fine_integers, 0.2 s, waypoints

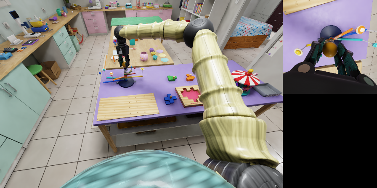R 921 -110 198, -1 0 -100, 61 79 -1, 40. Base. Camera 128 -22 678, 66 -19 -73, -28 -96 0
92087,-10986,19799,-10051,-29689,59,4014,0,0,0

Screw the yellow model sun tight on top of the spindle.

92951,-10631,18964,-10084,-29773,20,3441,4,1,2
